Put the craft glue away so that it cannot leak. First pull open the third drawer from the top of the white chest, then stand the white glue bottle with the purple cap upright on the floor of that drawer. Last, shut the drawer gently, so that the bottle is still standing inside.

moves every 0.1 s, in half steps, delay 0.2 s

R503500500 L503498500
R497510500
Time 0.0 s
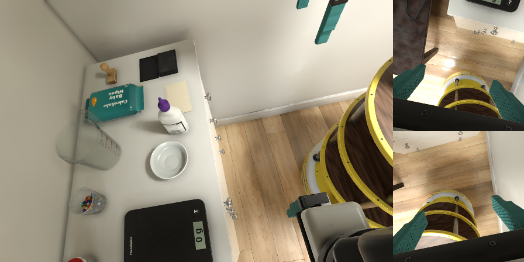C562 R550605357500600500488500599110e636520365 L522600239500600500488500599110e609532253

R490528502500500503500
R480554503
R472574503499500504500
R465588505497500506500
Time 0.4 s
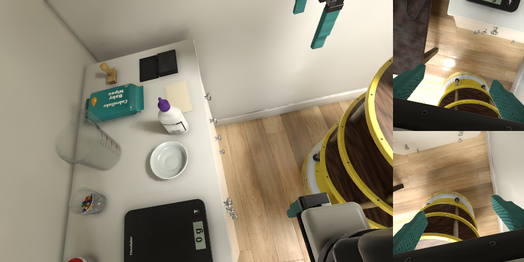C562 R548610358499600500488500599110e635520365 L522600239500600500488500599110e609532253

R462594505499500507500
R463596503499500507500
R463596503499500507500
R462596505499500507500
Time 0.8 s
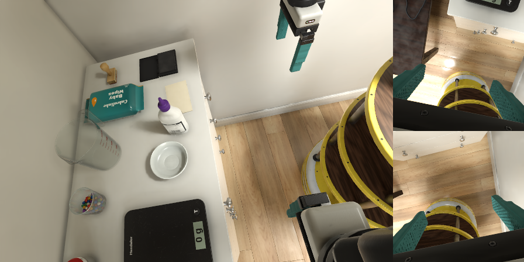C562 R539630358496600499488501599110e623522365 L522600239500600500488500599110e609532253

R462596505499500507500
R462596505497500509500
R460596506499500510500
R459594505499500510500
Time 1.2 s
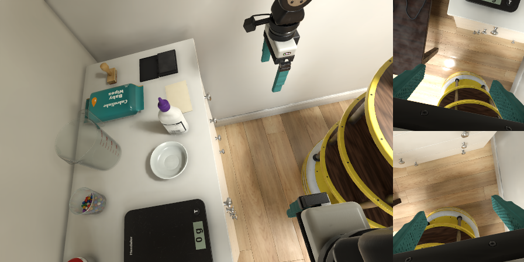C562 R531652359492600498488502599110e607528365 L522600239500600500488500599110e609532253

R460594503499500510500
R460596506499500510500
R460596506499500510500
R460596506497500511500
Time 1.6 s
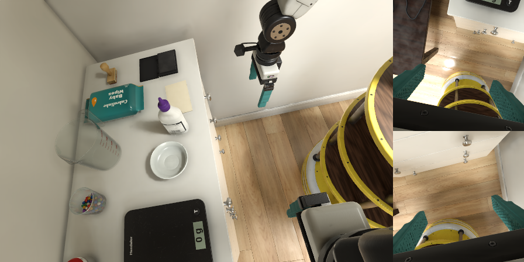C562 R521674360486599496488502599110e590537365 L522600239500600500488500599110e610532253

R462596508497500511500
R461594509497502514500
R459594510497502517500
R462596510497500517500
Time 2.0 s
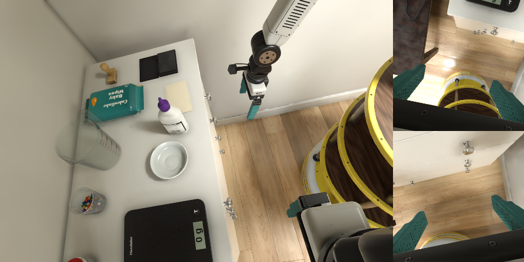C562 R513696361479598494488503599110e574552368 L522600239500600500488500599110e610532253

R463596512497500517500
R465596510499500516500
R466596509499500513500
R468596510499500513500
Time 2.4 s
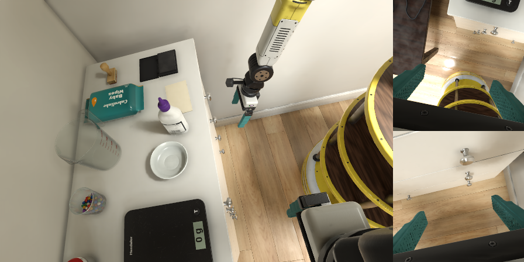C562 R504718364469595492488504599110e562570373 L522600239500600500488500599110e610532253

R469598512500500514500
R470598510502502513500
R470598510500502511500
R472598512502500510500
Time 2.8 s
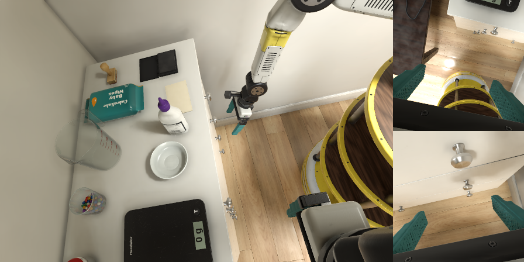C562 R497740366461592492487503599110e554592376 L522600239500600500488500599110e610532253

R473598510502500510500
R475596509502500510500
R475590509503500508500
R480572506503500508500
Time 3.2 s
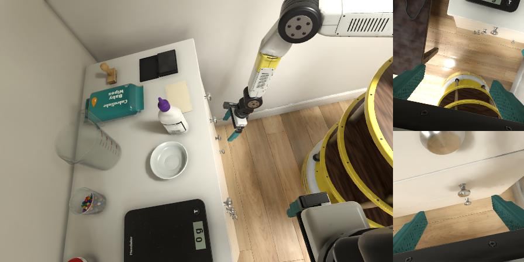C562 R491763368455589492487502599110e551616378 L522600239500600500488500599110e610532253

R487548504
R493526504501502504500
hold
hold
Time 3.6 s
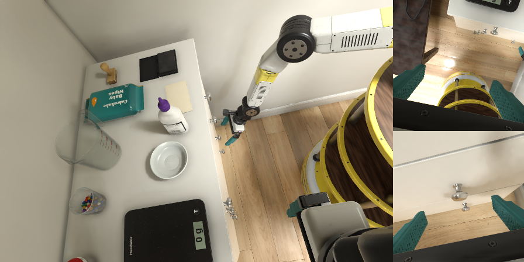C562 R487777369451587493487500599110e553635377 L522600239500600500488500599110e610532253

R500498500
hold
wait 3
R503496500
hold
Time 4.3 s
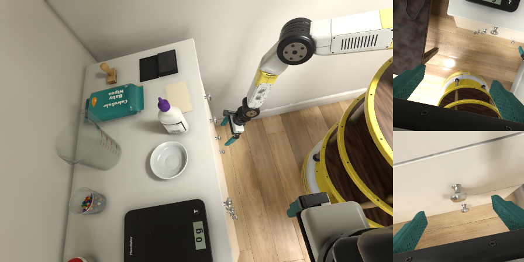C562 R486778369450587494488500599110e553637377 L522600239500600500488500599110e610532253

hold
R500498500500500500460
R494506500500500500460
R484518499500500500460
R475530498500500500466
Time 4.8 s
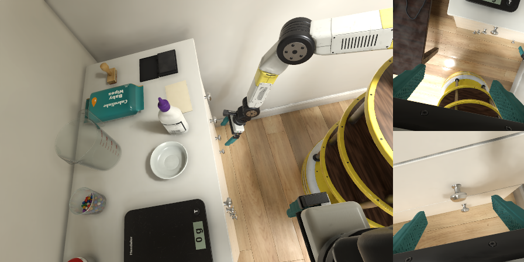C562 R486778369450587494488500599110e553637377 L522600239500600500488500599110e610532253

R469538498
R472536498
R477526500500500500460
R486514500499500501460
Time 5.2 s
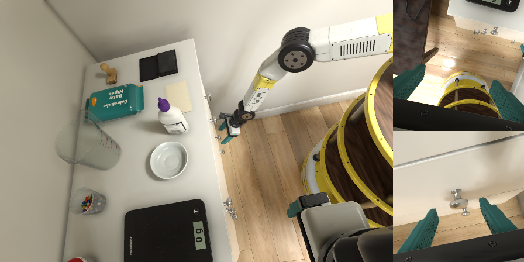C562 R481785368451587494488500599070e555647375 L522600239500600500488500599110e610532253

R494504500500500503460
R500498497501500501466
hold
R510498498
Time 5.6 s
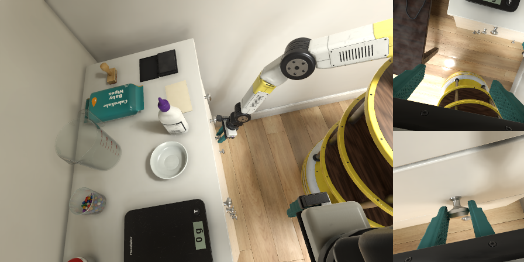C562 R478789369451587494488500599034e558655375 L522600239500600500488500599110e610532253

R524498501499500501500
R547498504
R571498505
R585498505
